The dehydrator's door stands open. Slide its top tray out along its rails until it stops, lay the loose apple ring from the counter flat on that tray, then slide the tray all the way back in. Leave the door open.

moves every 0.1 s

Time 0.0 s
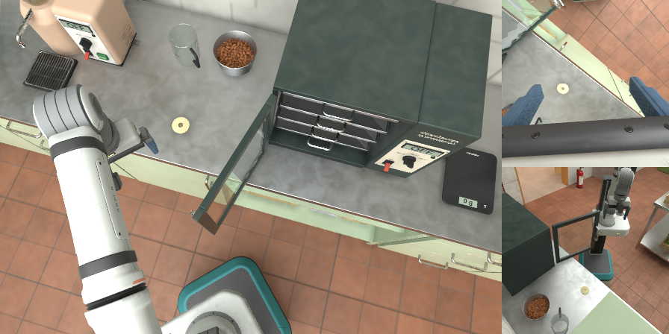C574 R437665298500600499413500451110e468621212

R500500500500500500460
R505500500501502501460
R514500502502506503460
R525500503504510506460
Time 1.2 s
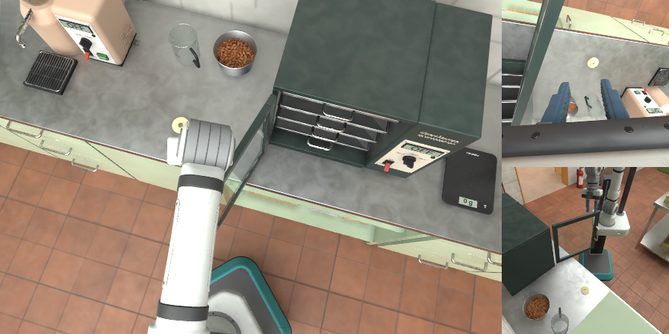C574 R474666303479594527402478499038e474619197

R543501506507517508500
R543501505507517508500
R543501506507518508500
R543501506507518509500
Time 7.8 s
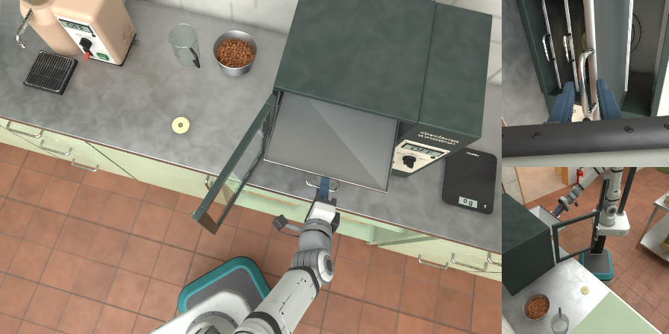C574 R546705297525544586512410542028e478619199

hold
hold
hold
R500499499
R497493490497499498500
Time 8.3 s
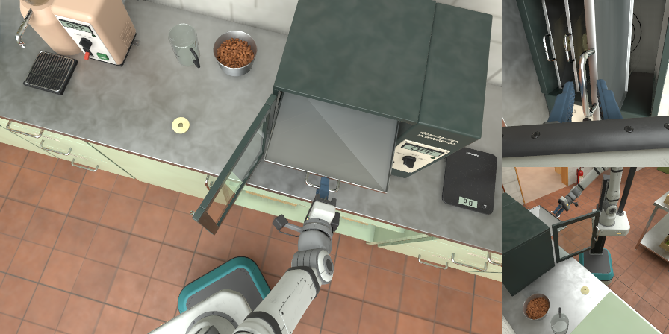C574 R546705297525544586512410543028e478619199

R493485482493497497500
R485472488491496496500
R480461502490496495500
R477456517491497495500
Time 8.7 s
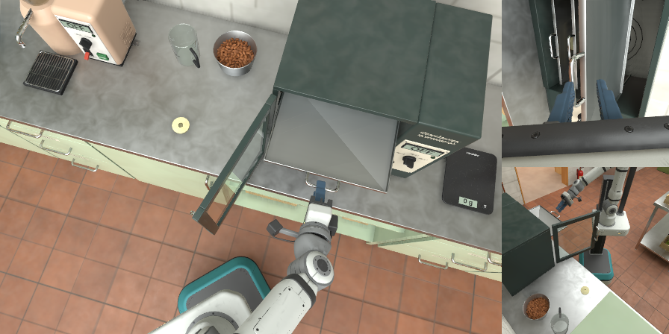C574 R540695293523553582505415553028e468620190

R476455526493498496500
R476455529495498497500
R476456530495498498500
R474458529494497498500
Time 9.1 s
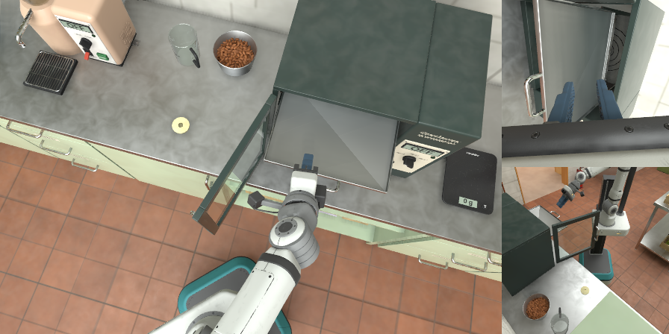C574 R530677304523559577499421561028e466620184

R472460530493497497540
R467464531492497496540
R462470531490496495540
R456481529487495494540
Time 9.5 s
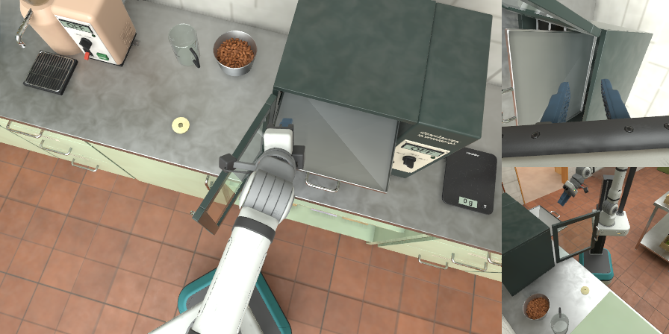C574 R517662316524567570492429570044e471620188

R452491528485494493540
R448501525484493492500
R447509522483493492500
R448517520483493493500
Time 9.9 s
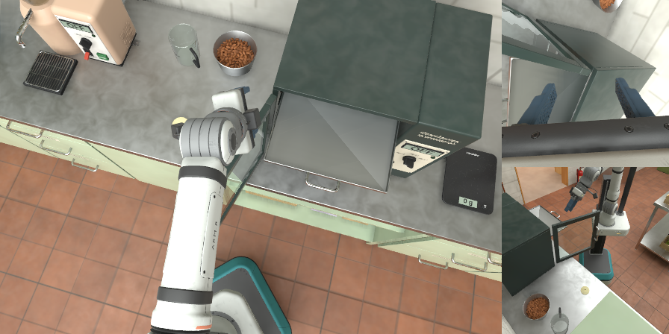C574 R497661327527579556478449583080e474619202

R451523521484494493500
R455530521486494493500
R458535521488495494500
R462540519490496496500
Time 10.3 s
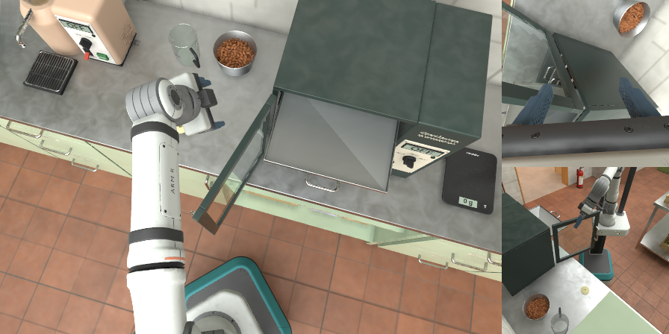C574 R478672335531586541468470590084e471622219

R466544519491497497500
R471548519493497497500
R474550519495497497500
R476551518496498498500
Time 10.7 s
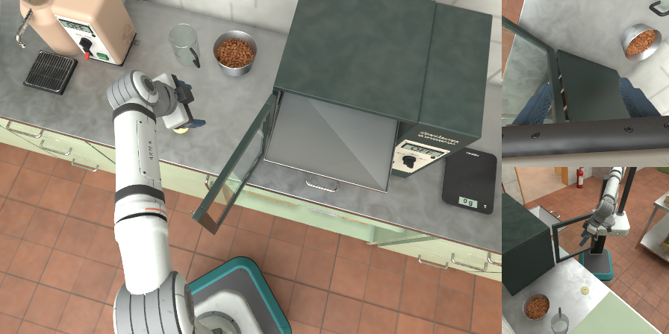C574 R465692343534588532463481591084e465628234

R478551517496498499500
R479552517496499499500
R480553518497498499500
R479553518497498498500
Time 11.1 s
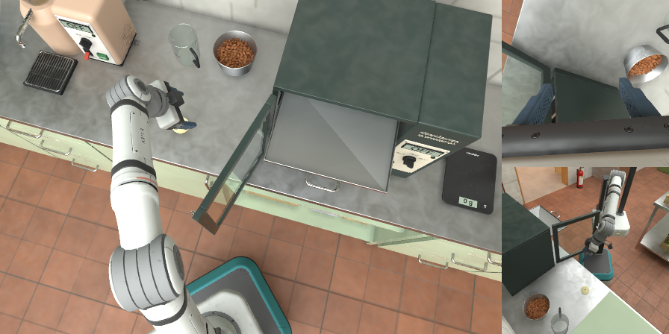C574 R457713351535589528461487591084e459636248

R479552517497498498500
R479552517496499499500
R479552517497499499500
R480552518497499499500
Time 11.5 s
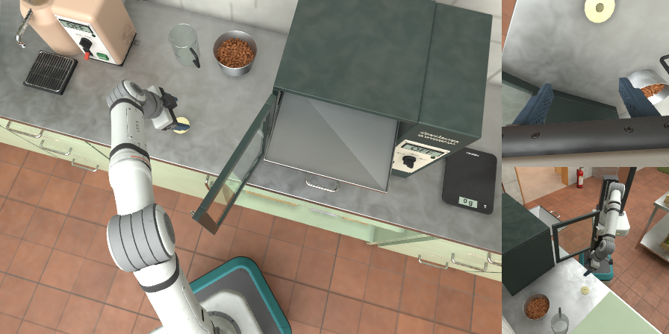C574 R448735358537590524459493591084e452648262

R479552517497498498500
R480551517497498498500
R481548516497498499500
R485538513498499499500
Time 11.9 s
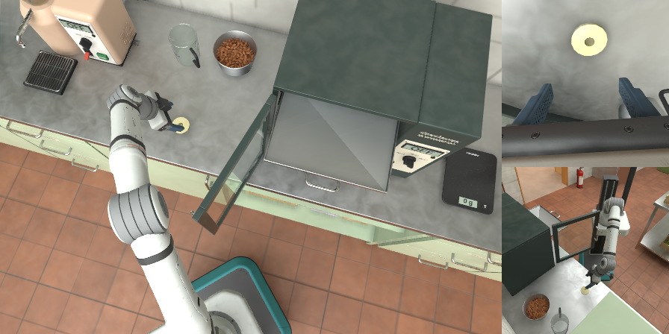C574 R440755365539590520457498590084e445664274

R489526508
R494513504499500500500
hold
R501500500
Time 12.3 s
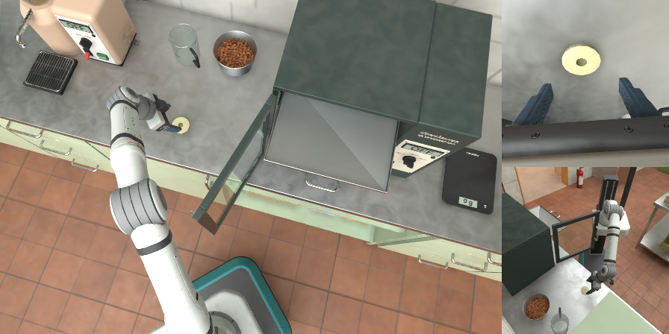C574 R437763368540590519457500590084e443671278

hold
R501501500
R502509500
R504519500
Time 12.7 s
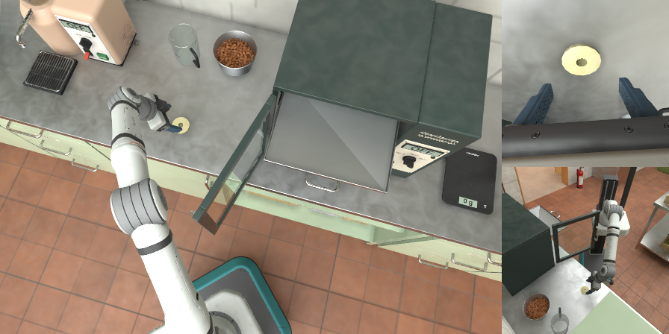C574 R437764368539590519456500590084e443672278

R506526500
R507528500501499500500
R506524501
R504517501
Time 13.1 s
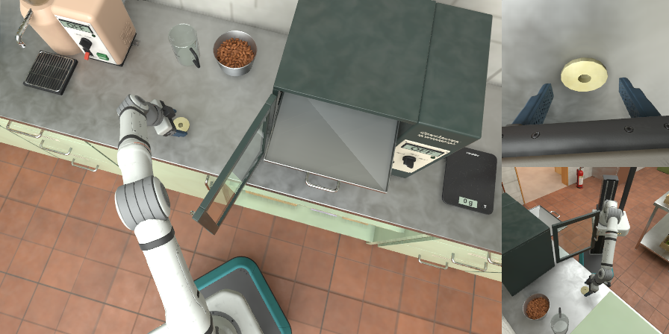C574 R440775368539590520456500590084e443676280

R502510501
hold
hold
R500499499500500500471
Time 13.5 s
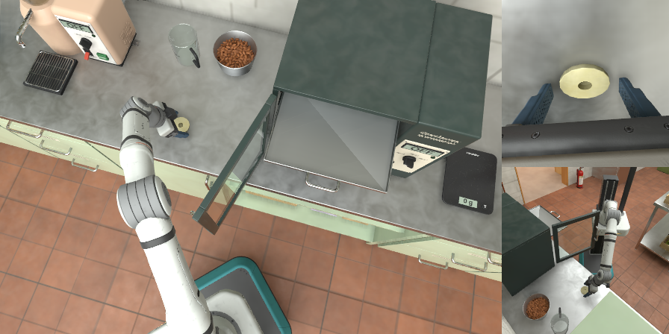C574 R440777368539590520456499590084e443677281

hold
hold
hold
hold
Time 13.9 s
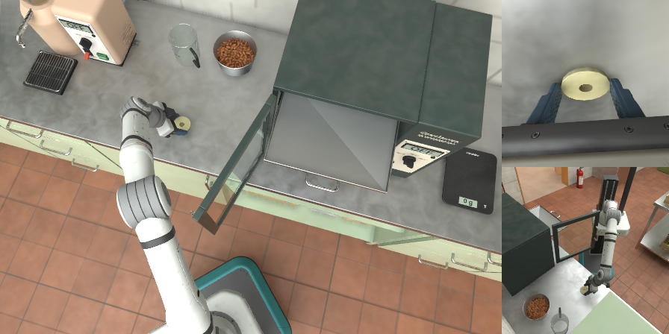C574 R440777368539590520456499590061e443677281

hold
R500499500
R498492499
R497483498
R495474497
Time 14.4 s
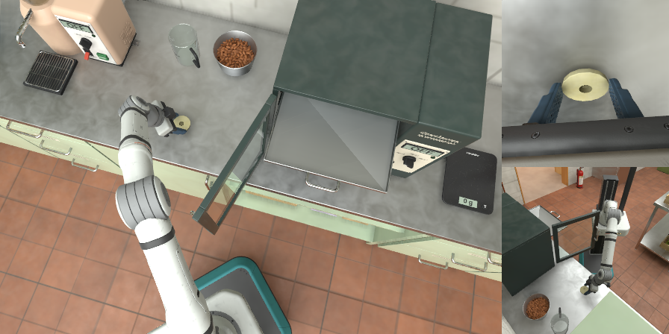C574 R440774368539590520456499590059e443675280

R494470497
R494472497
R496479498
R498489499
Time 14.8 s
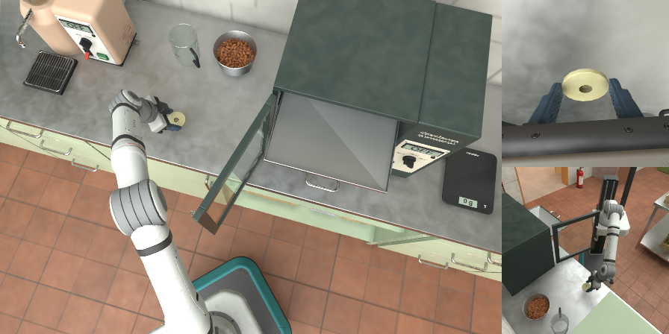C574 R437763367539590520456499590059e443670277

hold
R500500500
hold
R501498499
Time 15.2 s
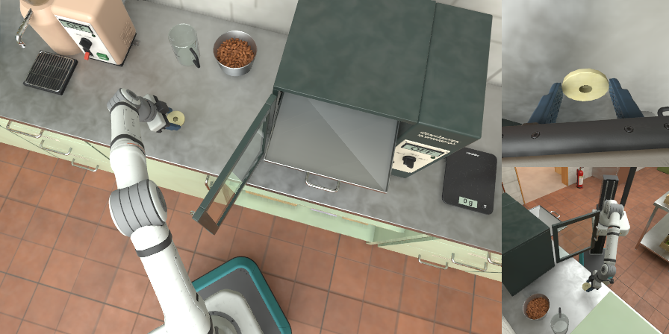C574 R437763367539590520456499590059e443670277

R506490498500499500500
R512480496500497500500
R519466493500494500500
R524457491500493500500
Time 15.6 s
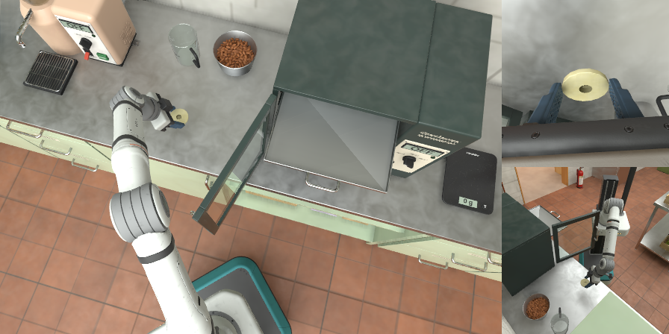C574 R443753365538590522450499587059e446663273

R526452490500492500500
R528451490499492500500
R528450489499492500500
R528450490500492499500
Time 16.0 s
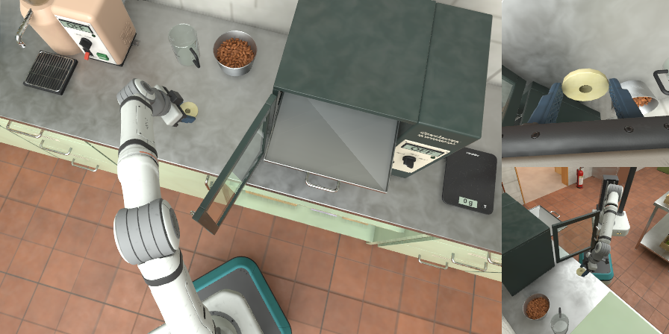C574 R454733360535590526441499581059e455648263

R528450490500492499500
R528451490500492500500
R528451490500492500500
R528450489500492500500
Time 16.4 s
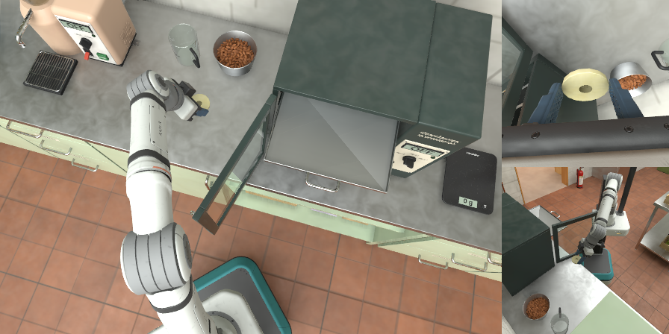C574 R465713356532590531431499573059e462637252

R527450489499492499500
R527451490500492499500
R529452490500492500500
R530452489500492500500
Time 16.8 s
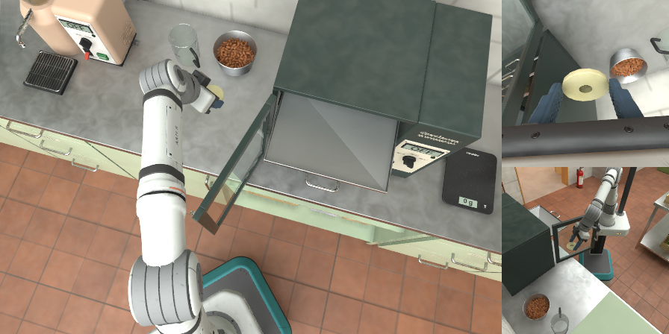C574 R477693351528590534423499564059e468630241

R531452488500492500500
R532454488500493499500
R535456487500494499500
R537459486500495500500
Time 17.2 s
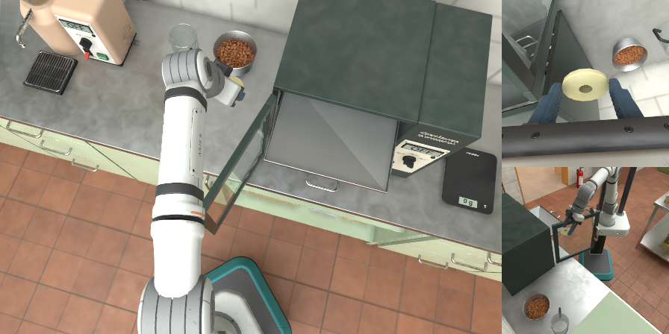C574 R490674346524590537417500556059e474627233

R541465484500496500500
R545471482
R549483480499498499500
R552494480500496499500
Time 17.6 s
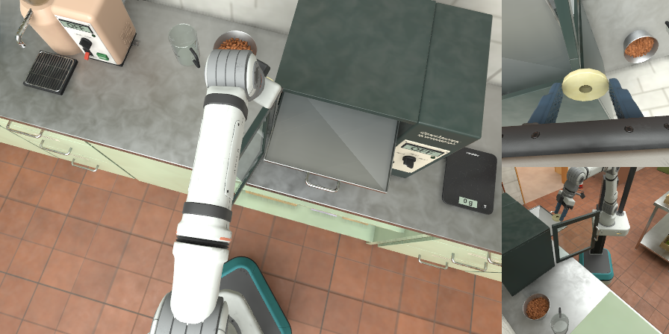C574 R509664338523590537415500552059e479625227

R552509481500494500500
R550518482500494500500
R547526483500493500500
R545530484500492499500
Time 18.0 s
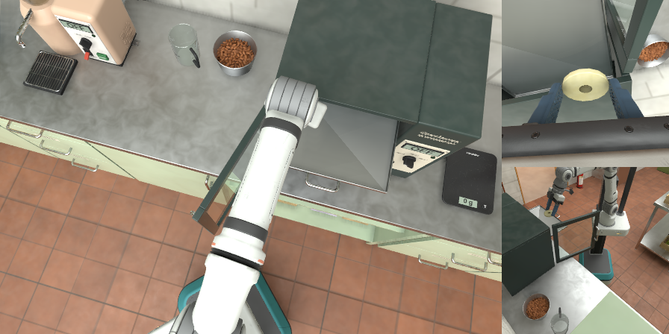C574 R529672331518590540410499543059e484623222

R544533484500492499500
R543534484499492499500
R543535485499492500500
R541536486500492500500
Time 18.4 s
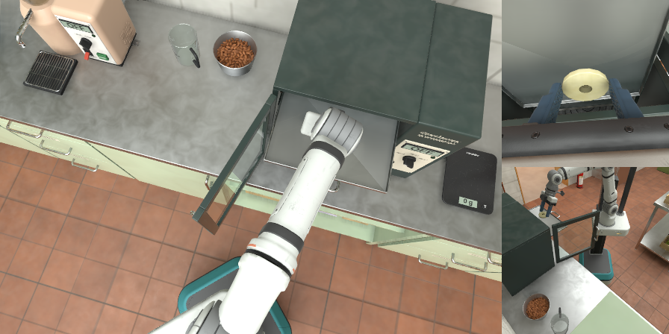C574 R547686325514590541405500532059e489624222

R530538489500494500500
R517538493500496499500
R506530497
R502519499
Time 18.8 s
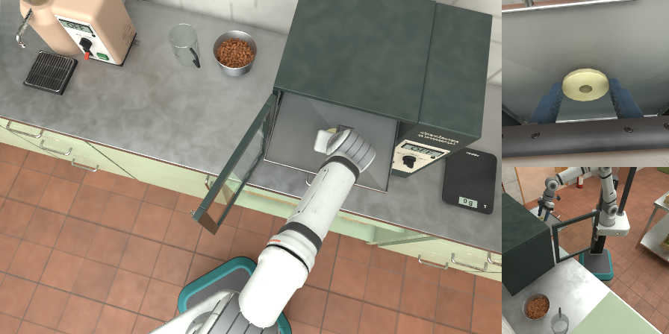C574 R553700323512590542404500527059e494626224

R501511499
R500508500
hold
hold
R500501500
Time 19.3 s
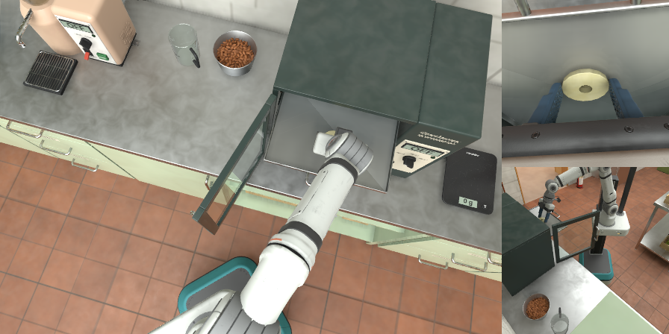C574 R553703323512590543404500527059e494626225

hold
R500501500500500500514
hold
hold
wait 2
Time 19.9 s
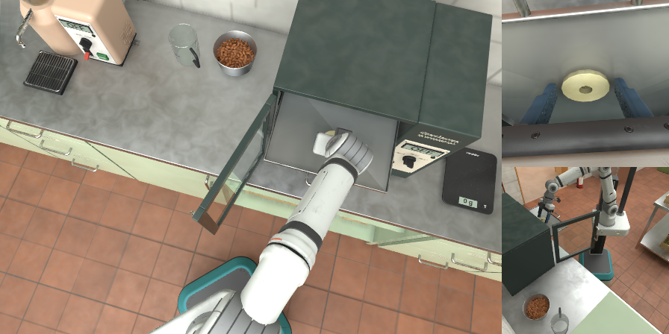C574 R553703323512590543404500527073e495626225

hold
R500498500
R499489498
R498479494501500500460
R495476479505500499460
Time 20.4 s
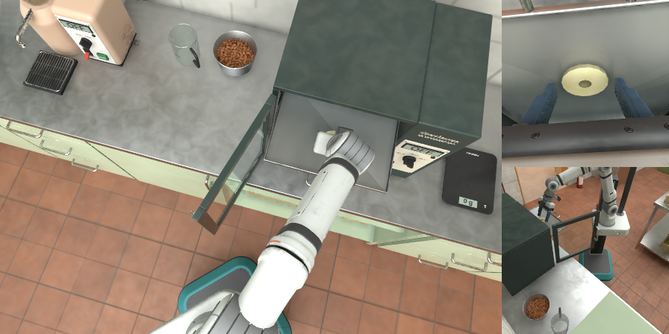C574 R553699322512590543404500527073e493625223

R491480464510500497460
R487487453513500496460
R485494449515500496467
R486501450515500496500
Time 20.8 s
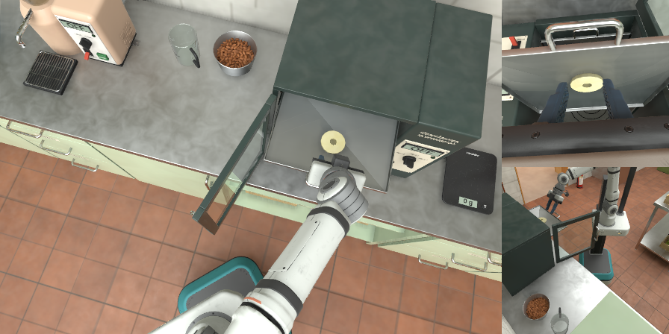C574 R548693305516580558404500527039e481620204

R487505452515501496500
R489513463513501496500
R493522477511500496500
R499524494507500497500
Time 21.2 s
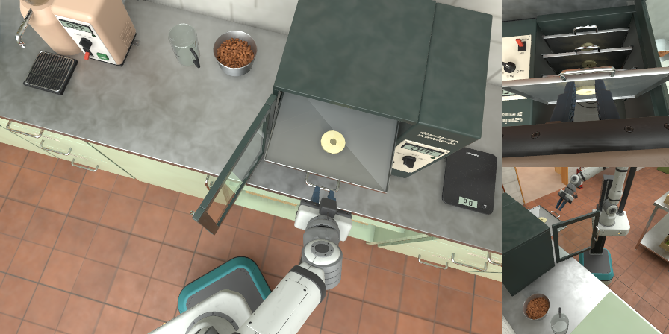C574 R543698289521566572404500528024e469619191

R502520505505500498500
R503512512
R504506516
R506501520
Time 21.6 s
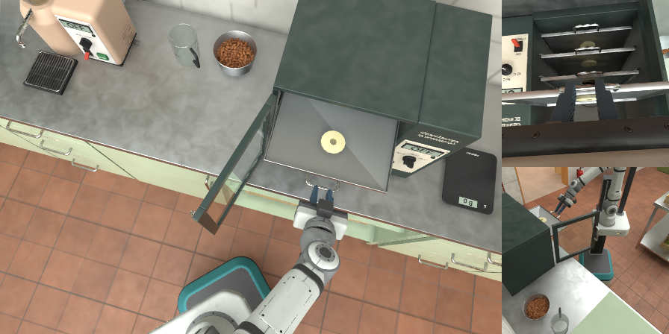C574 R544704293522562575404500528024e474619195

R507500524
R509500532
R511500539
R512500544
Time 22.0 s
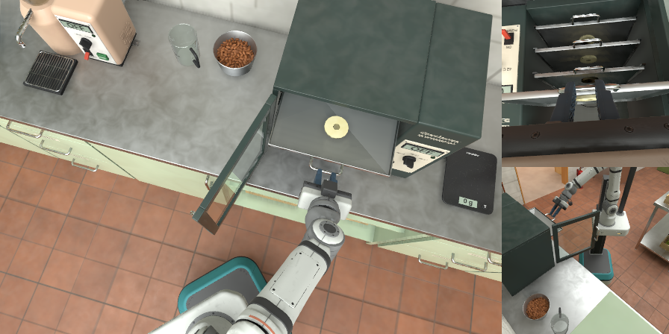C574 R548704305522562575404500528024e481620203

R513500546501500500500
R513500546
R513500546
R512500545
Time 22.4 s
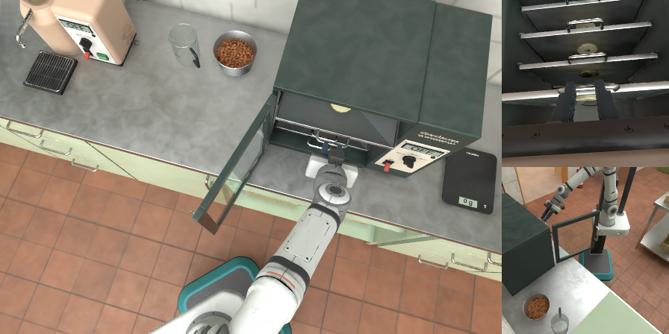C574 R553704324522562576404500528024e490623216

R512500544
R510500537
R507500528
R504500515
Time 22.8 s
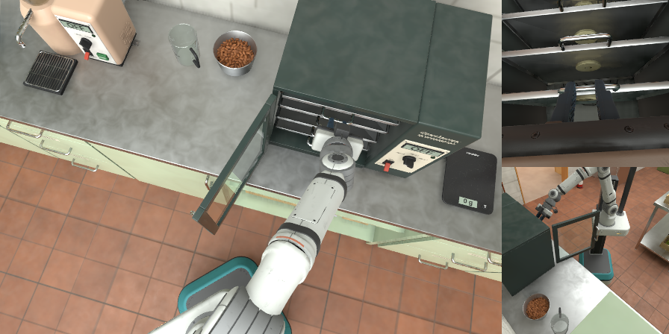C574 R558704339522562576404500528024e496627227

hold
hold
hold
R500500500
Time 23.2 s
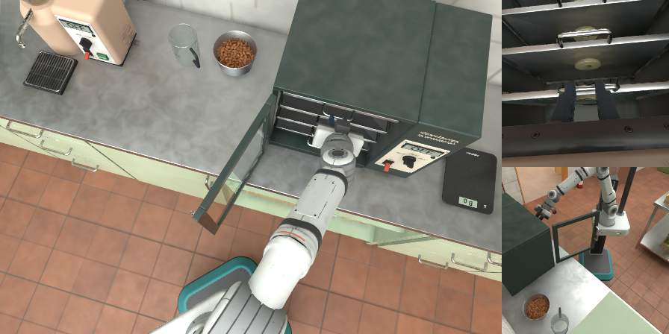C574 R558704340522562576404500528024e497628228

R500500501
R501500502
R501500503
hold
R500500501
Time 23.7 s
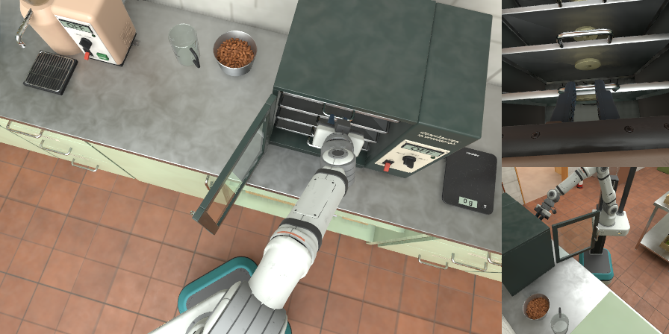C574 R558704340521562576404500527024e497628228

hold
hold
hold
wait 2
R498498491
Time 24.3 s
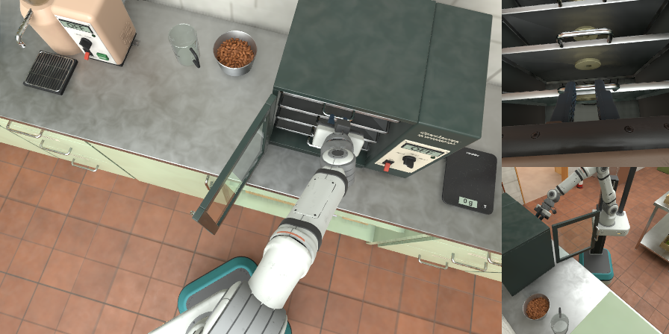C574 R558704341522562576404500527024e497628228

R495495481500500500540
R491490468500500500540
R489487461500500500540
R488487459500500500540
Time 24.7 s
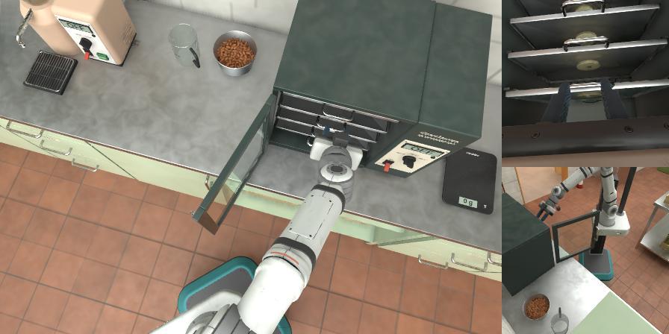C574 R555700329522562576404500528043e492624219

R489489461500500500540
R491492469500500500533
R494494479
R497497490
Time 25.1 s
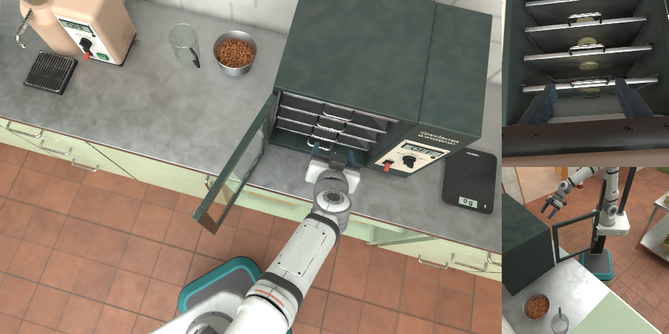C574 R551696316522561576404500528079e484621208

hold
hold
hold
hold
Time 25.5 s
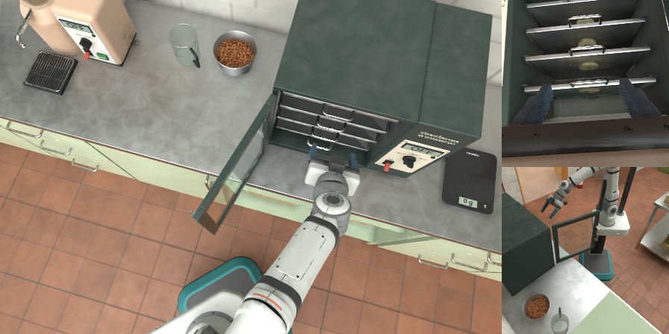C574 R551696315522561576404500528085e484620207

hold
hold
hold
hold
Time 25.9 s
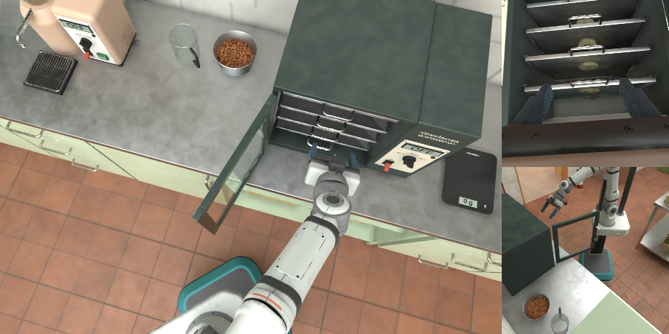C574 R551696316522561576404500528085e484621207

hold
hold
hold
hold
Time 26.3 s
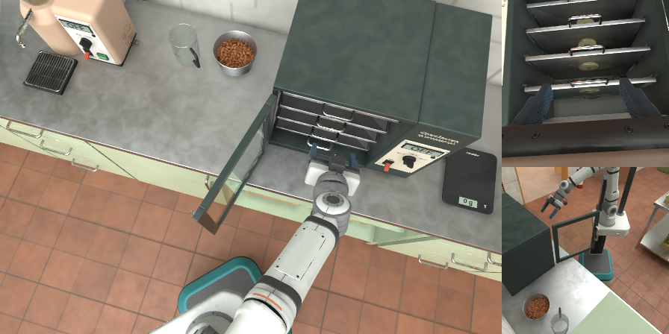C574 R551696316522561576404500528085e484621207

hold
hold
hold
hold
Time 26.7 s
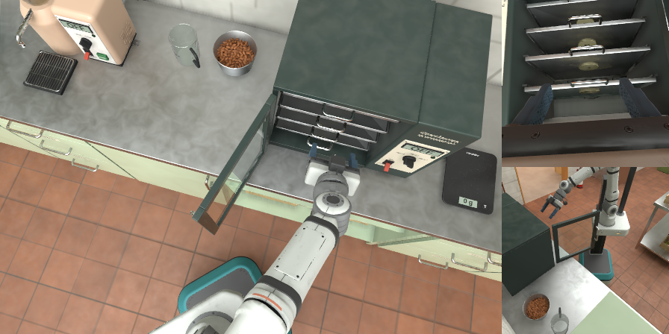C574 R551696316522561576404500528085e484621207

done
